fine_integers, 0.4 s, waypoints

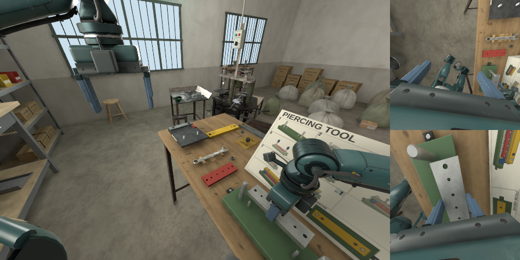R 363 -163 82, 1 0 -100, 70 -72 1, 50. L 369 257 361, 1 0 -100, 46 -89 0, 110. Base. Camera 117 21 475, 83 20 -53, 23 -97 0
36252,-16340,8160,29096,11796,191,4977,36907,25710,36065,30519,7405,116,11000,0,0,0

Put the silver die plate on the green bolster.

33604,-14938,7724,29123,11828,117,3985,36894,25782,36022,30517,7403,125,11000,-29,-8,-2
